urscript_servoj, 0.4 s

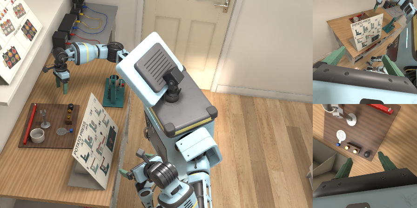R joints 82 80 -63 85 -84 91 -9, 427 -545 179, 9 18 -98, 24 -96 -15, 76. L joints 75 67 -11 121 -51 91 -8, 308 254 444, 16 -76 -63, -97 -25 5, 110. Torso joints 502. Base. Camera 650 956 1533, -35 -62 -70, -91 40 10
servoj([1.4236, 1.3970, -1.1026, 1.4911, -1.4667, 1.5867, -0.1518]) # right
rq_move(78) # right
servoj([1.3016, 1.1623, -0.1880, 2.1118, -0.8875, 1.5941, -0.1449]) # left
rq_move(0) # left
set_torso([0.502])
set_base([0.000, 0.000, 0.0000])

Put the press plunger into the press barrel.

servoj([1.5313, 1.1625, -1.1278, 1.4530, -1.6784, 1.6152, 0.1906]) # right
servoj([1.2969, 1.1633, -0.1865, 2.1123, -0.8874, 1.5924, -0.1468]) # left
